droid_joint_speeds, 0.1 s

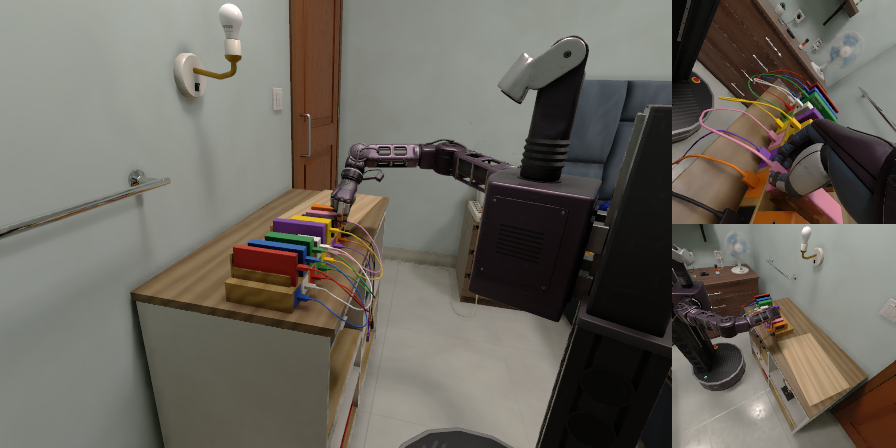R joints 98 37 -100 72 -45 73 96, 539 -101 871, 11 7 -99, -34 94 3, 9, tips 13 26 104, 19 47 105, 6 48 105, -8 36 47, -18 35 43. Torso joints 509. Base. Camera -46 679 1214, 58 -74 -34, -78 -63 3

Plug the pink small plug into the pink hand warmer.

[0.09, 0.06, 0.03, 0.09, 0.02, 0.03, 0.06, 0.85, 0.004, -0.025, 0.001, 0.000, 0.027, 0.000, -0.001, 0.026, 0.001, 0.000, 0.000, 0.000, 0.000, 0.000, 0.000, 0.000, 0.000, 0.000, 0.00]
